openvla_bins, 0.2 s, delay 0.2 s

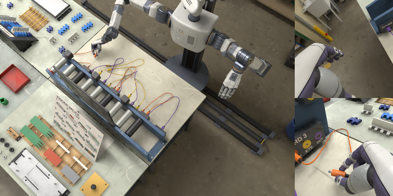R -390 -333 2121, -19 83 53, -93 -33 18, 2, tips 16 34 125, 16 58 126, 6 45 63, -10 43 56, -22 42 51. L 440 -60 1590, 3 38 92, 52 -80 31, 96, tips 15 12 123, 21 -106 124, 4 -106 125, -13 -107 122, -28 -104 102. Base. Camera 1880, -3 -38 -93

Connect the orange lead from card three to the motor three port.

129 150 99 130 138 153 0 128 131 127 129 124 126 128 128 128 128 128 128 128 128 128 128 128 128 128 128 128 255 128 128 128 128 128 128 128 128 128 128 128 128 128 128 128 128 128 128
